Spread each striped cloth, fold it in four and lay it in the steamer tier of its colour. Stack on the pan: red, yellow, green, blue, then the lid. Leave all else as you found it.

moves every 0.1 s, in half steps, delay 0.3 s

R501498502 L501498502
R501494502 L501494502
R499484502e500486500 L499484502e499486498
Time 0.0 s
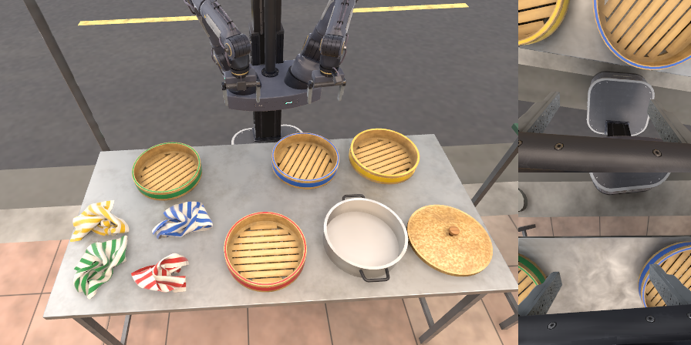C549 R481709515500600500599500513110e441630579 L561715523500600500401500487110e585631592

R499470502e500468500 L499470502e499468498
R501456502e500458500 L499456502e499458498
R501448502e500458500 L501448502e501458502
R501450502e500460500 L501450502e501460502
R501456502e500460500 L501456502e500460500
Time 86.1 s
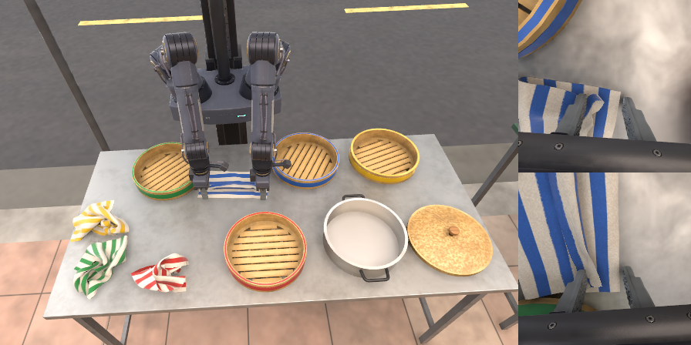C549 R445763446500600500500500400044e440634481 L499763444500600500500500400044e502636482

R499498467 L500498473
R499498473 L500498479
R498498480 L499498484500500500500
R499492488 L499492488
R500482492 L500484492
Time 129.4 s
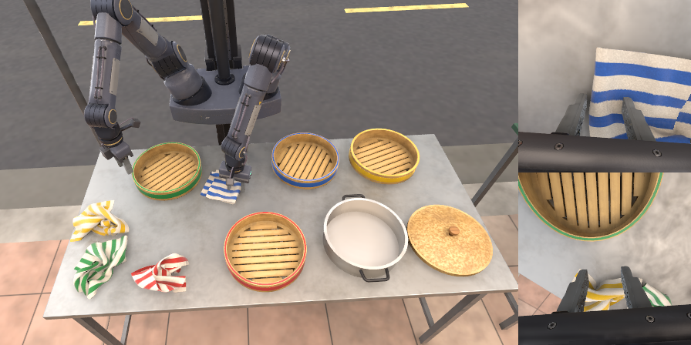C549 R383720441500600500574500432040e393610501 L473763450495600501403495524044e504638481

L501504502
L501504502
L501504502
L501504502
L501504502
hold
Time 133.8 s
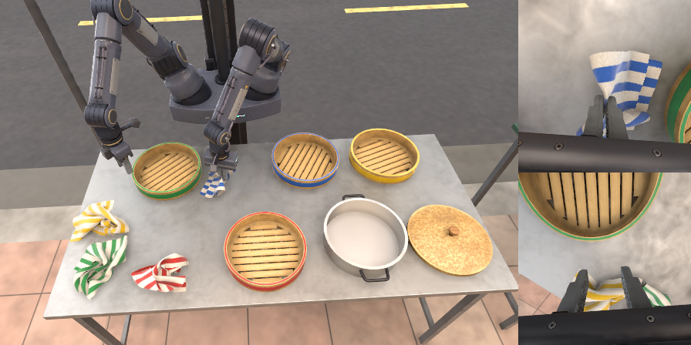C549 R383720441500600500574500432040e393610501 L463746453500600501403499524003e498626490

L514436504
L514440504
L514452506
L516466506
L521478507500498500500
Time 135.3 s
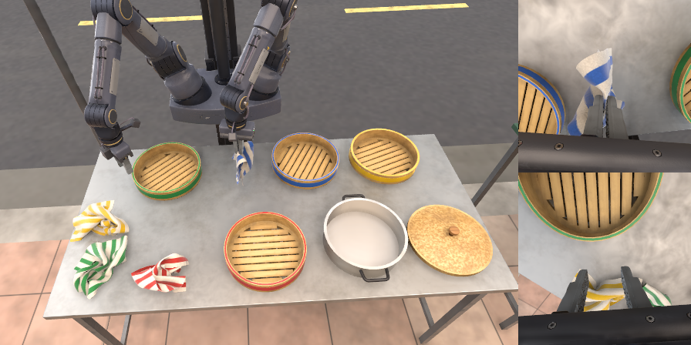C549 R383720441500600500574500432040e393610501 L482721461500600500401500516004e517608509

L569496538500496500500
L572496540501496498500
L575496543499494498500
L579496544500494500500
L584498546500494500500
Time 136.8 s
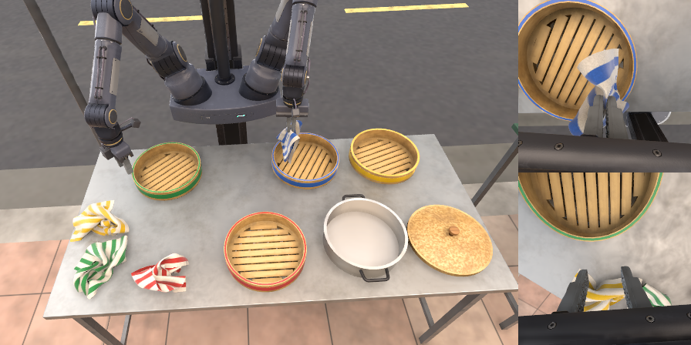C549 R383720441500600500574500432040e393611501 L526719484500600500400500505003e537602535

hold
hold
hold
hold
hold
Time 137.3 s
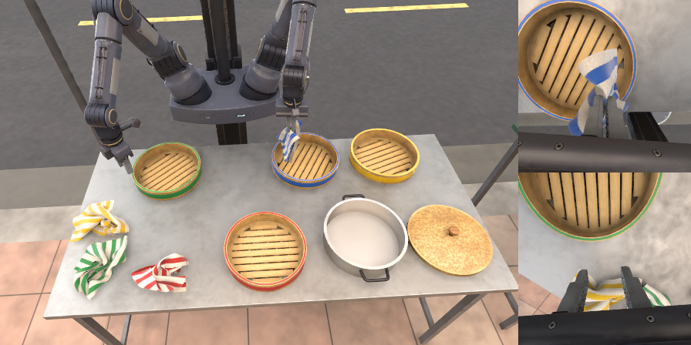C549 R383720441500600500574500432040e393610501 L526719484500600500400500505003e537602535

hold
hold
hold
hold
hold
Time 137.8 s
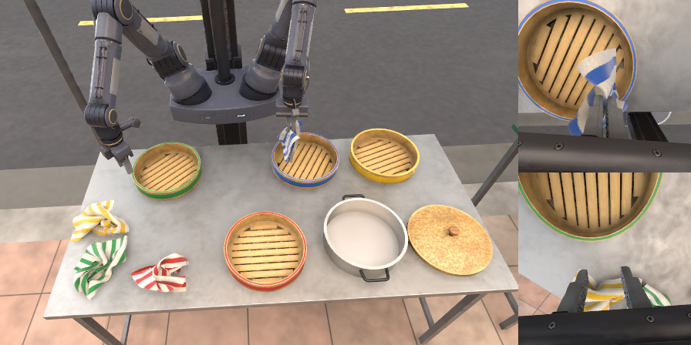C549 R383720441500600500574500432040e393610501 L526719484500600500400500505003e537602535

hold
hold
hold
hold
hold
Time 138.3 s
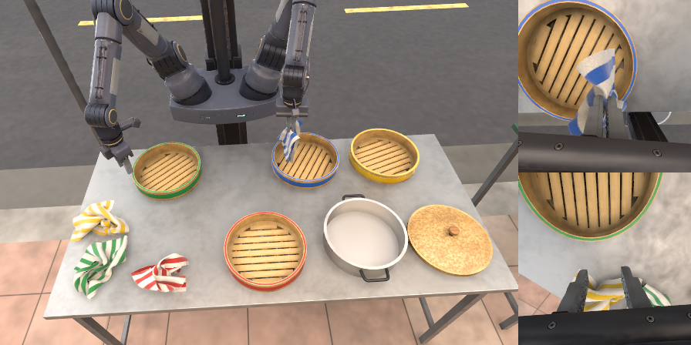C549 R383720441500600500574500432040e393610501 L526719484500600500400500505003e537602535

hold
hold
hold
hold
hold
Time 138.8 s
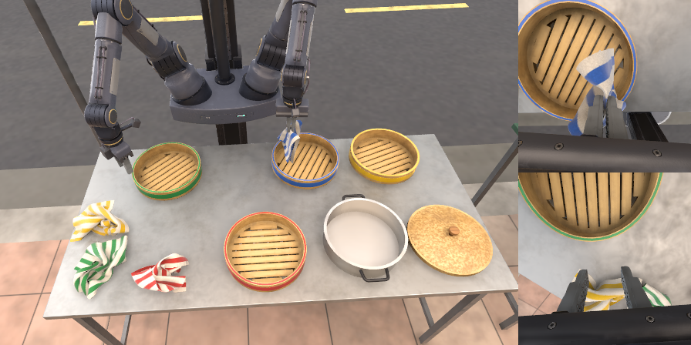C549 R383720441500600500574500432040e393610501 L526719484500600500400500505003e537602535

hold
hold
hold
hold
hold
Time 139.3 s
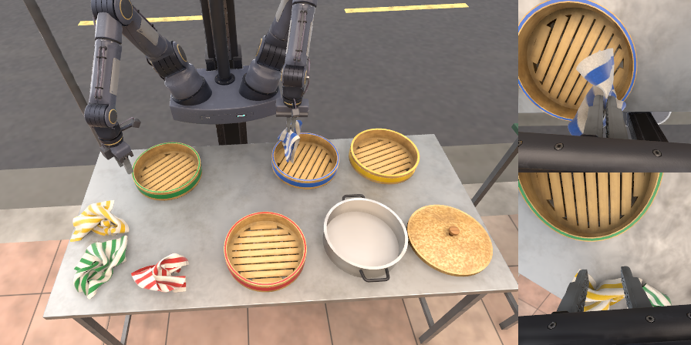C549 R383720441500600500574500432040e393610501 L526719484500600500400500505003e537602535

L502522501
L502544501
L502548501
L503542503
L505534503
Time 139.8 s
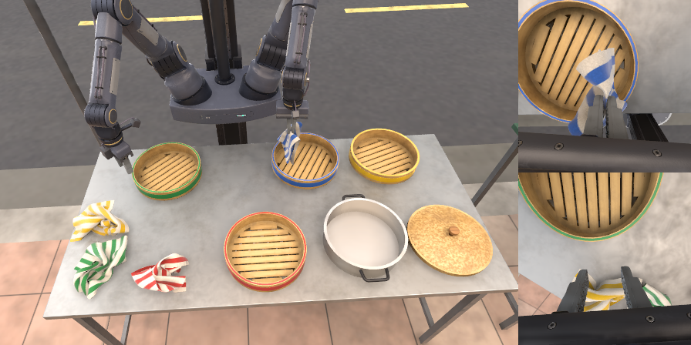C549 R383720441500600500574500432040e393610501 L526724484500600500400500505003e537603530

L505528503
L507522502
L511516501499500502500
L519514501500500506500
L523512500500500506500
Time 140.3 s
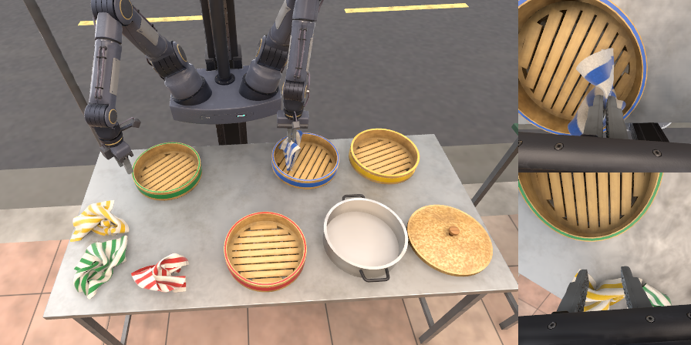C549 R383720441500600500574500432040e393610501 L527733485500600500400500505003e537606521

L525510499500500506500
L523510502
L523514502500498506500
L523518500500500508500
L525520501500500508500
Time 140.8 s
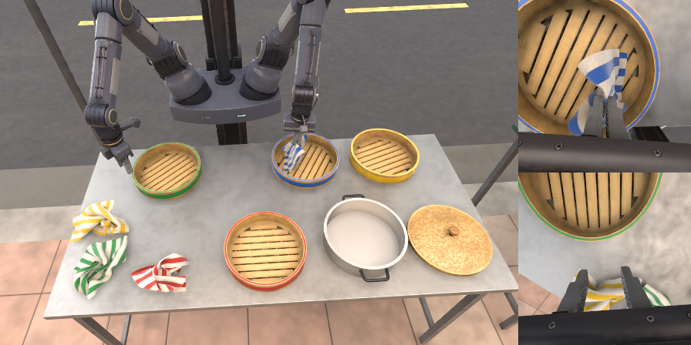C549 R383720441500600500574500432040e393610501 L533737484495600500400495505004e542609520

L525520501500500508500
L525520501500500508500
L525522501500500508500
L525524499500500508500
L525524501500500508500
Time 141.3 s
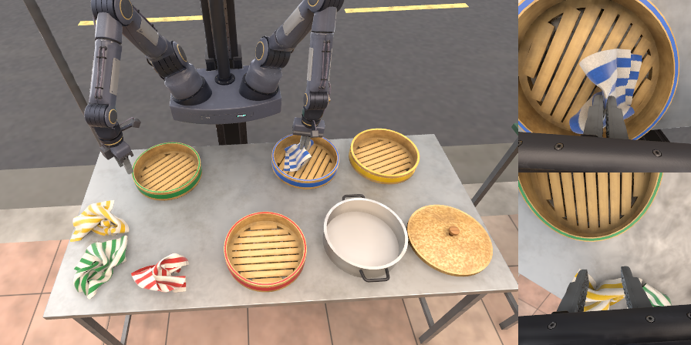C549 R383720441500600500574500432040e393610501 L540743484487599501401487505004e551614518

L523522502500500506500
L521522500500500506500
L519520501500500506500
L519520501500498506500
L517520501500498506500
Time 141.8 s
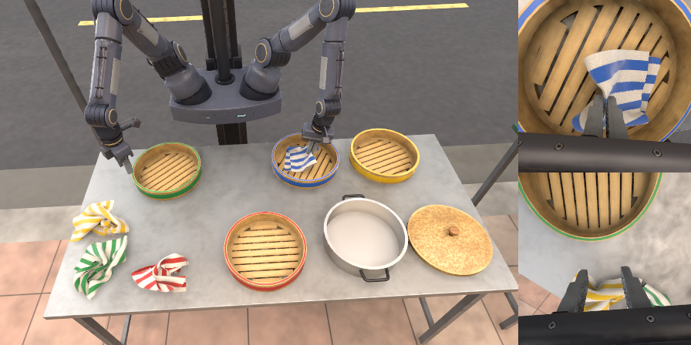C549 R383720441500600500574500432040e393610501 L546750484479598501402479505004e560621517

L515520502500500506500
L515520500500500506500
L515520502500500506500
L515520502500500506500
L513518500500500506500
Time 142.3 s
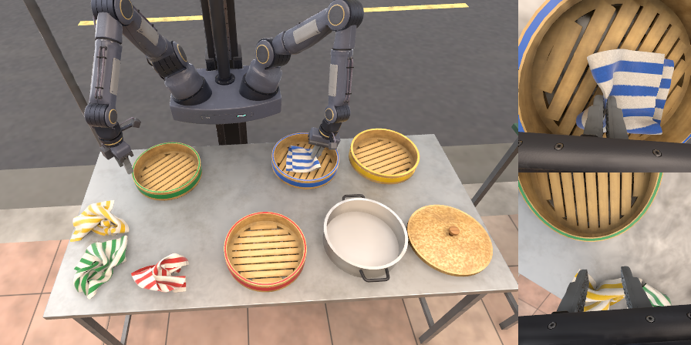C549 R383720441500600500574500432040e393610501 L551755483474597501404474504004e566627517

L506510500
hold
hold
L501498502500500500508
L501498502500500500520
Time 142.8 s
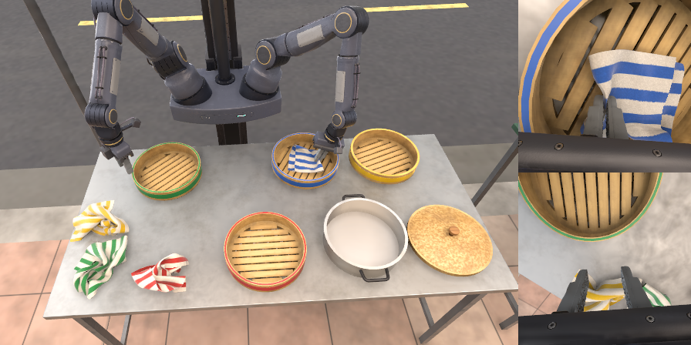C549 R383720441500600500574500432040e393610501 L554759483469595501405469504004e571633517

L500496500
L500494500499502498524
L504492501
L509490502500500500512
L517488501
L521486500500500500503
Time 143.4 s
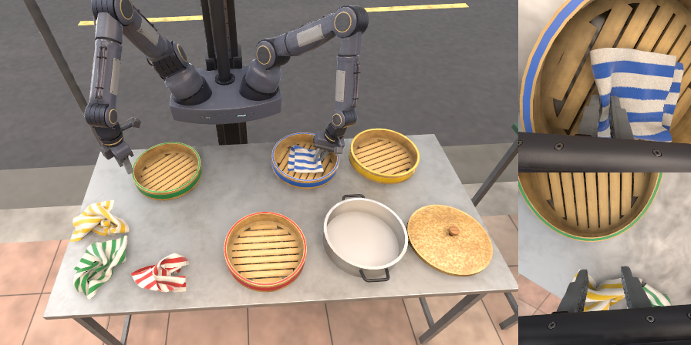C549 R383720441500600500574500432040e393610501 L554758483470595502405470505026e570632517

L517482501
L513478500
L509474502500500492500
L507472502499500484503
L502464501498500480500
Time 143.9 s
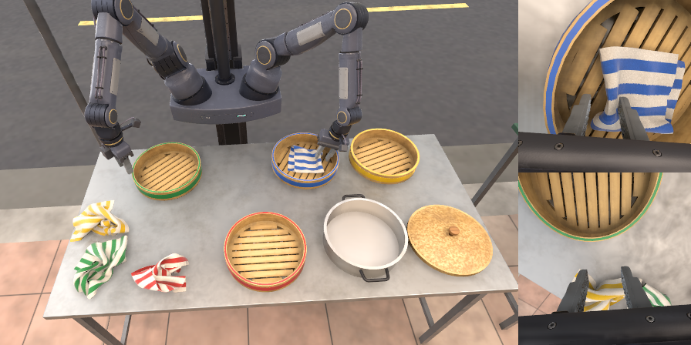C549 R383720441500600500574500432040e393610501 L559755483470595502405470505034e570630520

L501456502498500478500
L501448502498500480500
L498442501500500479503
L494438502500500479500
L490438501499500482500
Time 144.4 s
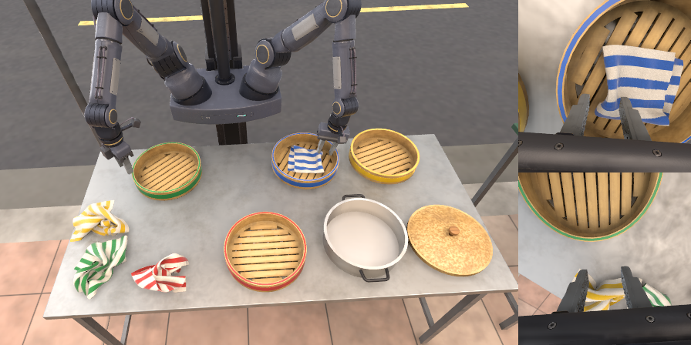C549 R383720441500600500574500432040e393610501 L560745483486599500401486505037e559618523

L492462502499500490500
hold
L502500501
hold
L499496502
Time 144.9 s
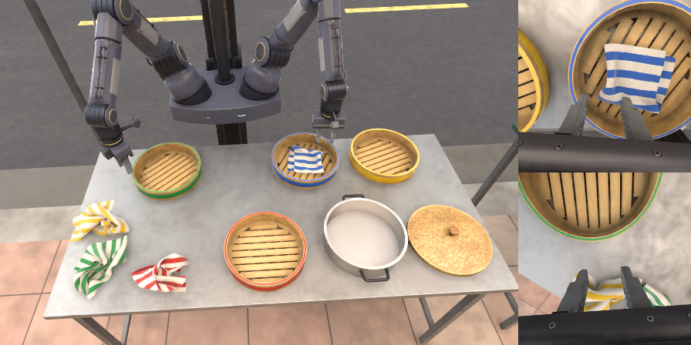C549 R383720442500600500574500432040e393610501 L559732483500600500400500505040e550609528

R499488502e499490498 L499488502e502490501
R499472502e499474498 L501472502e504476499
R501460502e499462498 L501462502e501462498
R501462502e499462498 L498462501e501462496
R501474502e499474496 L498472501e501474496
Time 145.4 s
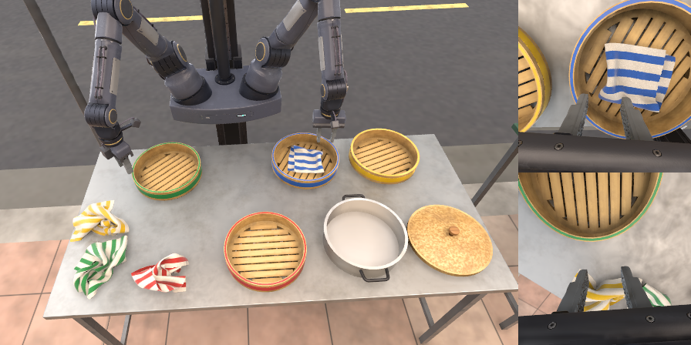C549 R383718441500600500574500432040e393608501 L559730483500600500400500505040e551607529

Re501490498 Le501488498
R498496501
hold
hold
hold
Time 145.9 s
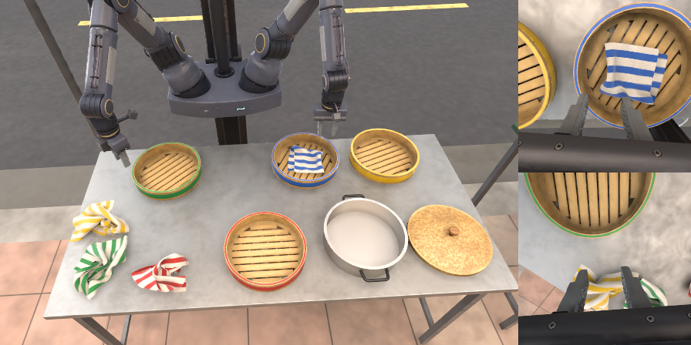C549 R383712441500600500574500432040e393602500 L559723483500600500400500505040e551601528

B501499500
B505494500
R501500502 B514486500
B523476499
B531468499
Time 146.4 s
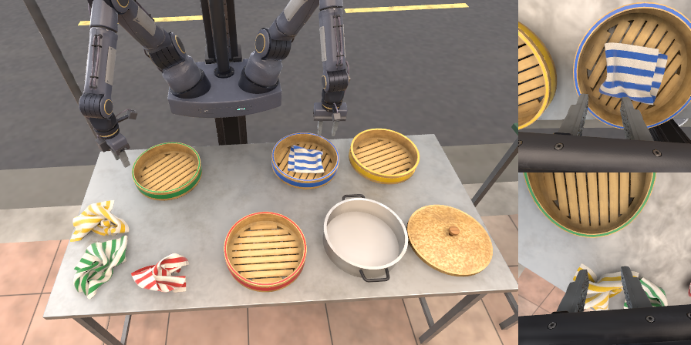C549 R382711441500600500574500432040e392602500 L558723482500600500400500505040e550601527

L496498499 B536462499
B540458499
B542456498
R499498502 B542456498
B541457499
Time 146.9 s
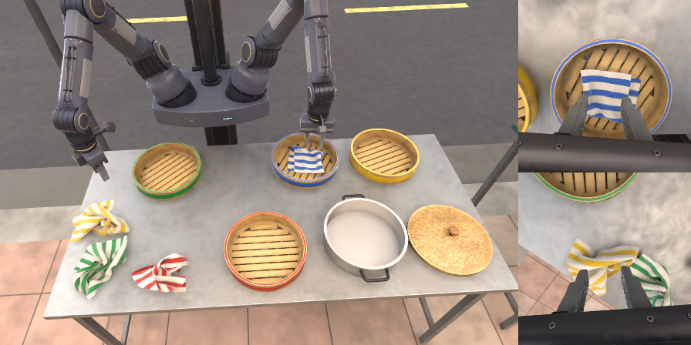C549 R365712422500600500573500432040e375602481 L541723463500600500400500505040e533601508

B536463499
B530468499
B523475499
B515485499
B506494500
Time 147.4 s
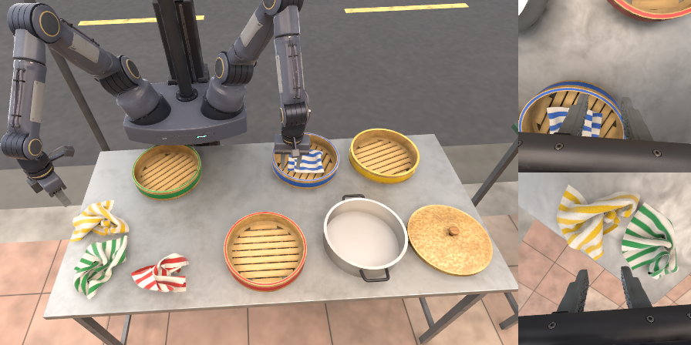C549 R344712400500600500573500432040e354602459 L520723440500600500400500506040e512601486

hold
hold
hold
hold
hold
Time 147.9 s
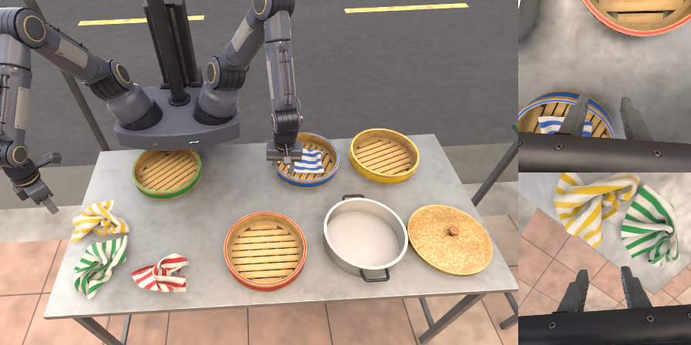C549 R341711396500600500573500432040e351602455 L517723437500600500400500506040e509601482

hold
hold
R520504496500486500500 L475502480500510500500
R540510488500472500497 L451506460500520500497
R548512486500468500500 L444506452500522500500
R549510488500468500500 L445506454500522500500
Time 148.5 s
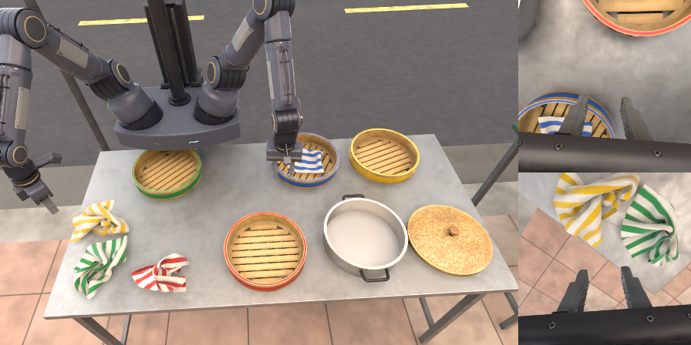C549 R341712396500600500574500433040e351602454 L516723436500600500400500507040e509601480

R549510488500468500500 L443506454500522500500
R546510487500468500500 L442506452498522501500
R548510486500468500500 L444504452498522501500
R549510488499468498500 L445506454500522500500
R549510488499468498500 L445506454500522500500
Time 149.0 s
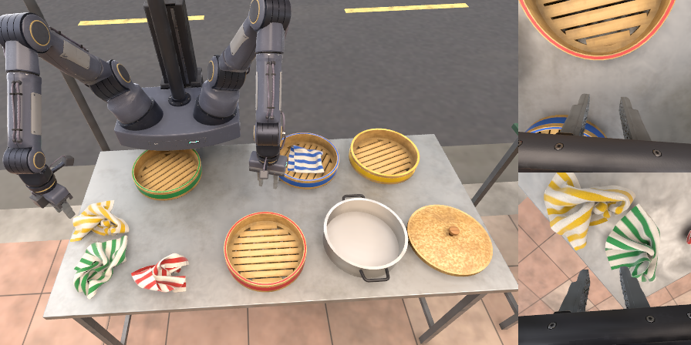C549 R354715392500600500591500458037e355604450 L501725422500600500404500528037e505605468

R545510489498470501497 L445506454500522500497
R547512489498468501500 L442504452498522501500
R548510486500468500500 L445506454498522501500
R548510486500468500500 L445506454500522500496
R549512488500468500500 L444506452500522500500
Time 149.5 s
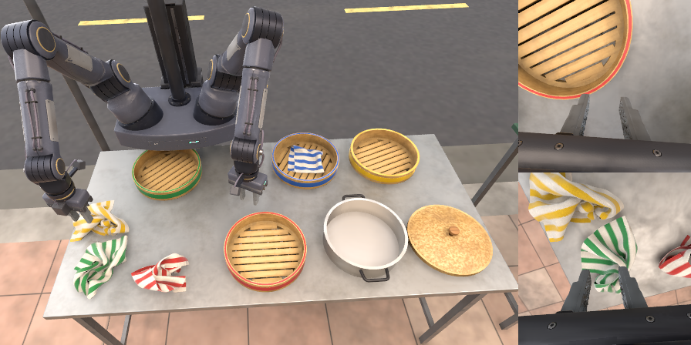C549 R367718388500600500599500487034e359607445 L485727408500600500412500548037e499610457

R547512489500470500500 L445504454498522501500
R547510489500468500497 L445506454498522501500
R547510489500468500500 L445506454500522500500
R549510488500468500500 L444506452500524500497
R548510486499468498500 L444506452498524501500
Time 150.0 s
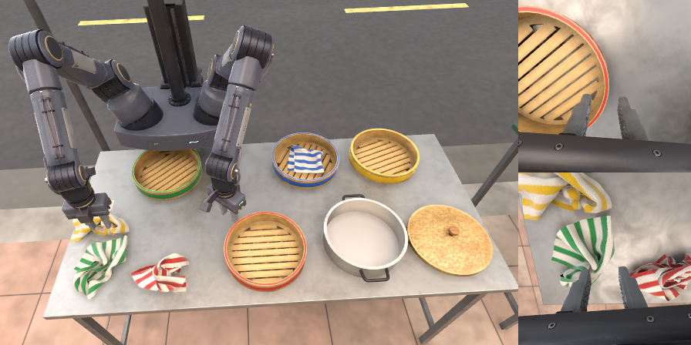C549 R381722384500600500598500518034e364612440 L470729395500600500424500565033e492617446

R544510487499472498500 L448506457498520501500
R526506495500482500500 L468502476500512500500
hold
hold
R501498502 L501498502
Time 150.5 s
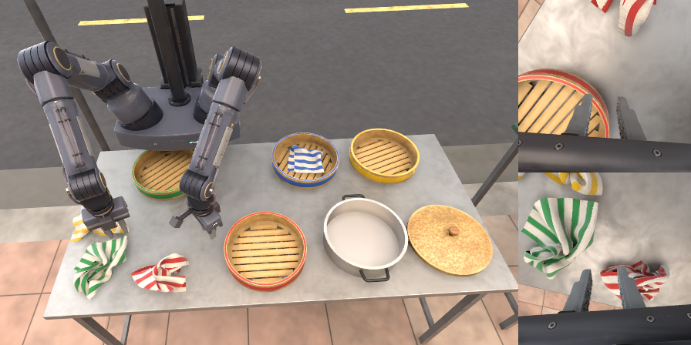C549 R393725380500600500589500545031e368616436 L455731382500600500439500579030e485626438

hold
hold
hold
hold
R499498502
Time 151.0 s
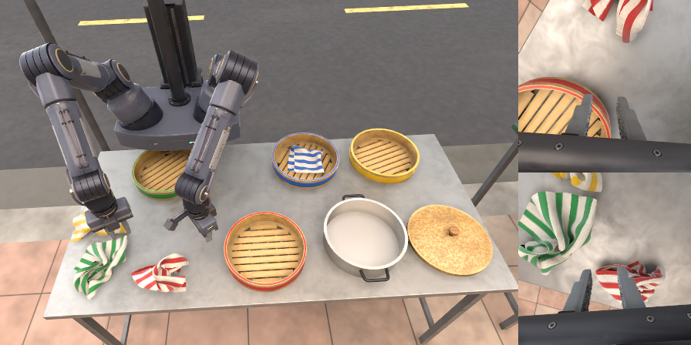C549 R393725380500600500589500546031e368617436 L455731382500600500439500580030e485626438

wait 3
R490496507507510494500
R481494514515520487500 L499498502500502500500
R477492515520522484500 L496498501
R479494514520522484500 L498500501499502498497
R479494514520522484500 L498500501498504501500
R479494514519522486500 L496498499
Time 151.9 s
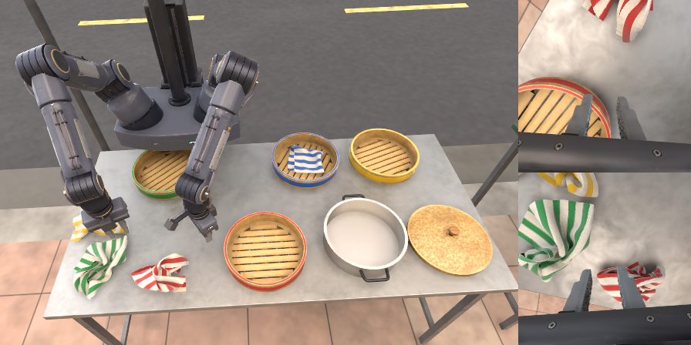C549 R391724381506600507592491537031e363618435 L455731382500600500440500580030e484626438

R481492514519522486500 L496498499500502500500
R484492515521522486500 L496500499499502498496
R485494515520522484500 L496500499500504500500
R487494514518522484500 L496500499
R487492514519522486500 L496500499500502500500
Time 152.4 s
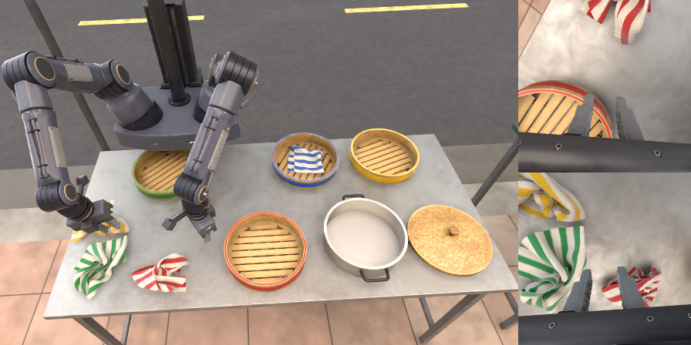C549 R385723385524594523595473514031e354622433 L454731381500600500442500582026e484626437

R487492514519522486500 L496500499
R489492514518522484500 L495500497500502500500
R491492513518522484503 L493500498500504500497
R493492512519522486500 L491500498
R496492514519522486500 L493500498498502501500
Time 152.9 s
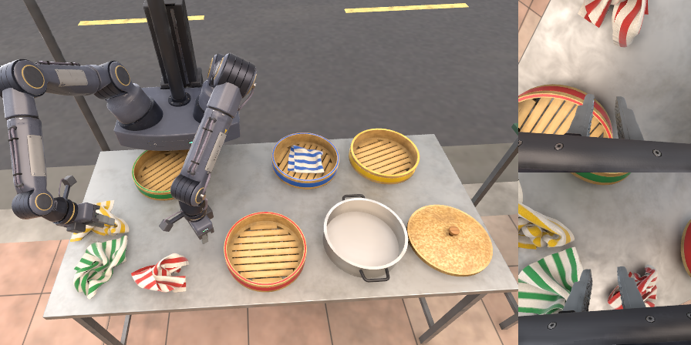C549 R382721388543585532590459487031e345626433 L453732380500600500444500583026e483627436

R498492513518522484500 L493500498498502501500
R498492513520522484500 L493500498500504500500
R500494513519522486500 L493500498
R501494512519522486500 L493500496500502500500
R501492512518522484500 L491500496500504500500
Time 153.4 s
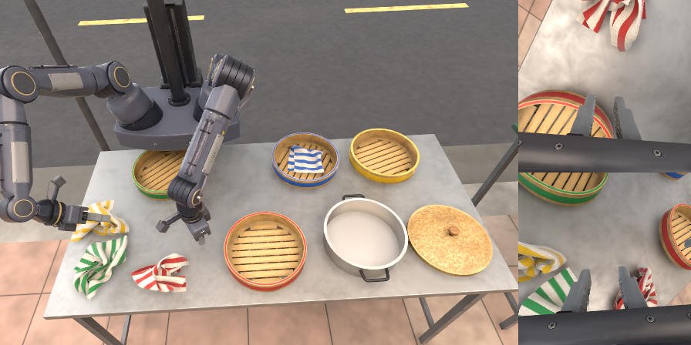C549 R380719391561571535578451461034e338630433 L450732379500600500446500584023e482628436

R503492512518520484500 L489502497500506500497
R503492512521522486500 L489502497500506500500
R503492512519522486500 L486502496500506500500
R505492511518522484500 L484504496498506501500
R503492512518522484500 L484506494498504501500
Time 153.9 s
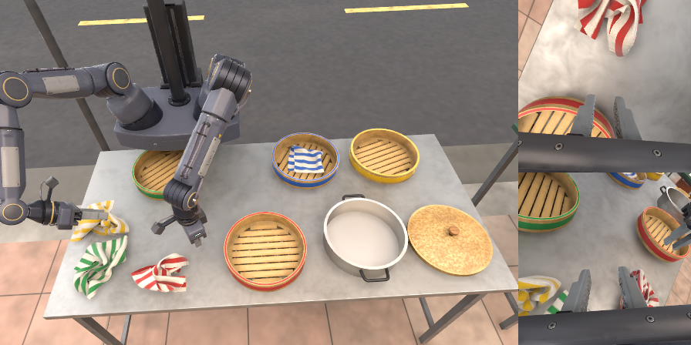C549 R380718394578554532560451437034e332634434 L448733378500600500450500586023e480630434

R503492512519522486500 L481506493500504500500
R505492511519522486500 L479506493500506500500
R505492511520522484500 L477506492500506500497
R505492509518522484500 L477506492500506500500
R505494509518522484500 L477508492500506500500
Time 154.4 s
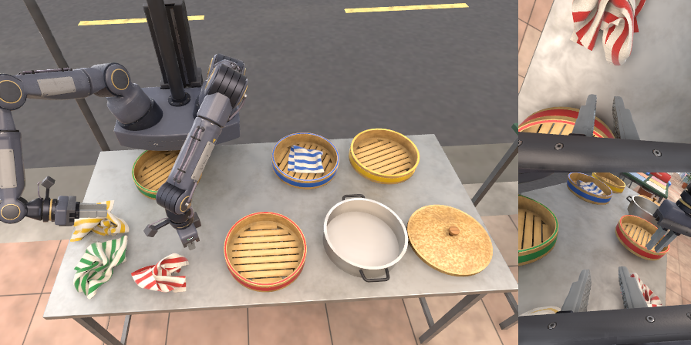C549 R381716396590537523538458418034e326636436 L443734375500600500454500589020e476633432

R505494509519522486500 L476508490498504501500
R507492510519522486500 L472508491498504501500
R507492510518522484500 L472508489500506500500
R507494508518522484500 L472510489500506500500
R507494508519522486500 L470510490500506500497
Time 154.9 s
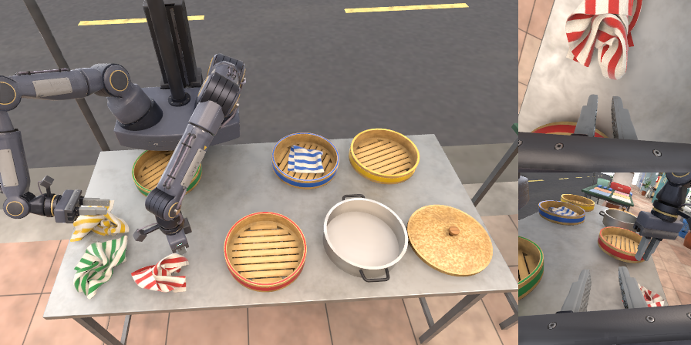C549 R382714398598521508514470405034e321638439 L436737373500600499459501591017e471638430

R509494510519522486500 L470510490500506500500
R511494509519522486500 L468510491
R511496509518522484500 L470510490498504501500
R511496509518520484500 L470510490498506501500
R506498507512512492500 L482506495
